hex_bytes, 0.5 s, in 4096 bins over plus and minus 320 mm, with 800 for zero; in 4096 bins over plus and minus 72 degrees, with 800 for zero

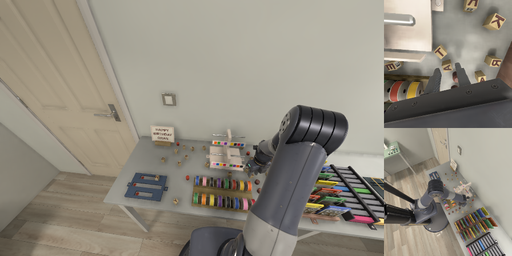R 355 689 395, 0 100 -1, 97 0 25, 35. Base. Camera 730, 0 65 76, 100 0 0

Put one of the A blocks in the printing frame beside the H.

801800851800800800AF8800800800
